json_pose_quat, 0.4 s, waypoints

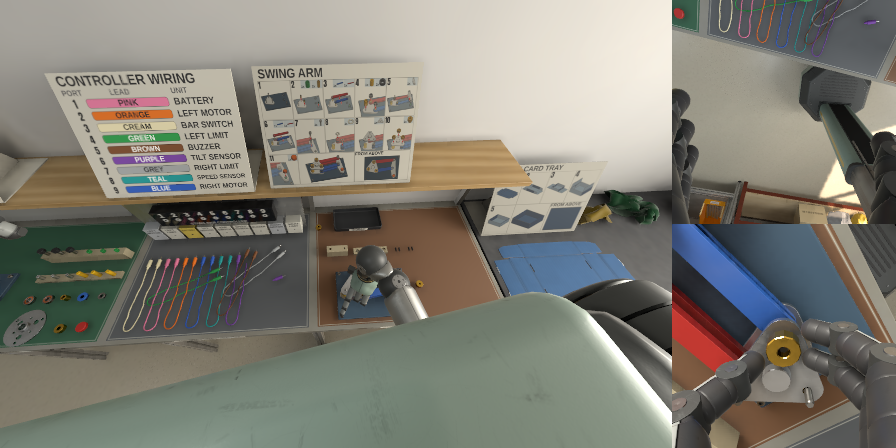R 335 -154 888, 0 0 -100, -75 66 0, 27, tips 0 -23 144, 23 21 146, 0 21 146, -23 100 131. L 361 429 1403, 0 0 -100, 0 -100 0, 126, tips 0 76 145, 23 -74 147, 0 -74 147, -23 -74 147. Base. Head -13 56. Camera 122 -14 1639, 54 -13 -83, -22 -97 0
{"right": {"position": [0.335, -0.154, 0.888], "rotation": [0.001, -0.411, 0.911, 0.001], "gripper": 0.027, "thumb": [0.000, -0.023, 0.144], "index": [0.023, 0.021, 0.146], "middle": [0.000, 0.021, 0.146], "ring": [-0.023, 0.100, 0.131]}, "left": {"position": [0.361, 0.429, 1.403], "rotation": [0.001, 1.000, 0.000, -0.001], "gripper": 0.126, "thumb": [0.000, 0.076, 0.145], "index": [0.023, -0.074, 0.147], "middle": [0.000, -0.074, 0.147], "ring": [-0.023, -0.074, 0.147]}, "base": [0.000, 0.000, 0.000], "head": [-0.227, 0.976]}

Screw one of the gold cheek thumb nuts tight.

{"right": {"position": [0.329, -0.152, 0.887], "rotation": [0.001, -0.705, 0.709, 0.000], "thumb": [0.000, -0.023, 0.145], "middle": [0.000, 0.022, 0.147], "ring": [-0.023, 0.103, 0.129]}, "head": [-0.225, 0.976]}
